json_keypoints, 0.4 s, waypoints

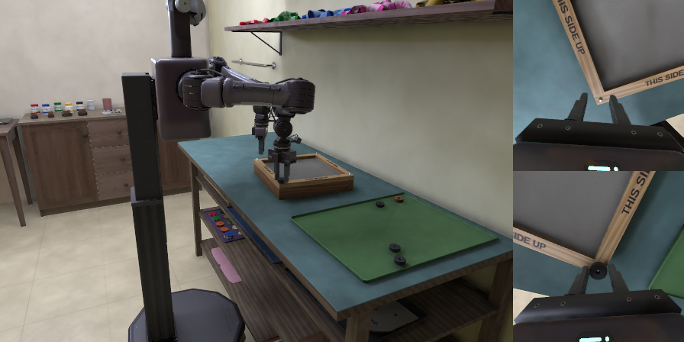R 412 -81 92, 0 0 -100, 47 -88 0, 37. L 434 233 118, 0 0 -100, -44 -90 0, 40. Base. Camera -109 -1339 608, 29 89 -34, 95 -31 0
{"right": {"points": [411.5, -80.8, 211.7, 398.2, -55.6, 91.7, 425.2, -106.3, 91.8]}, "left": {"points": [434.6, 232.6, 238.4, 421.1, 205.8, 118.3, 447.4, 260.0, 118.4]}, "base": [0.0, 0.0, 0.000]}

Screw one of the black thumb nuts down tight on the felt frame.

{"right": {"points": [411.7, -80.1, 212.2, 383.7, -74.1, 92.1, 439.8, -86.5, 92.2]}, "left": {"points": [434.2, 233.0, 238.4, 420.8, 206.1, 118.4, 447.1, 260.3, 118.4]}}
